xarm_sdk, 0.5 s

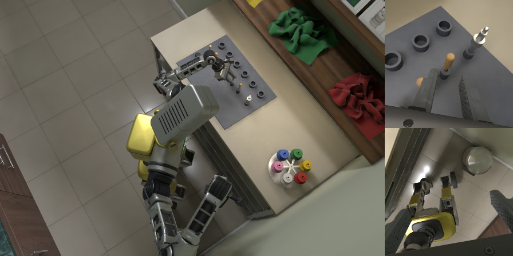R 280 -189 473, 0 0 -100, 0 -100 0, 110. L 262 500 137, 70 -7 -71, -10 -99 0, 30. Base. Camera 218 -345 1666, -7 32 -95, 97 24 1
right.set_servo_cartesian([280.1, -189.2, 473.3, -180.0, 0.0, 0.0])
right.set_gripper_position(850)
left.set_servo_cartesian([262.3, 499.8, 136.8, 179.9, -44.7, -5.7])
left.set_gripper_position(234)
base.move(0.0, 0.0, 0.0)

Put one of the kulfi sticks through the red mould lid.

right.set_servo_cartesian([280.1, -189.2, 473.1, -180.0, 0.0, 0.0])
left.set_servo_cartesian([301.0, 495.2, 107.7, 180.3, -45.1, -5.5])
